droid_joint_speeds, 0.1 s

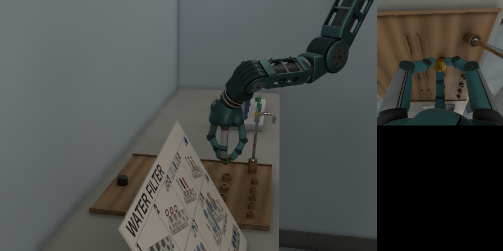R joints -56 23 68 -39 -81 -103, 382 334 69, -1 0 -100, -95 30 0, 21, tips 0 -19 152, 16 9 152, -16 9 152. Torso joints 819. Base. Camera -17 1489 554, 38 -87 -31, -91 -41 1

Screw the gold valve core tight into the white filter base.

[0.48, -0.18, 0.67, 0.02, -0.33, -0.42, 0.96, 0.000, 0.000, 0.000, 0.000, 0.000, 0.000, 0.000, 0.000, 0.000, 0.000, 0.000, 0.000, 0.00]
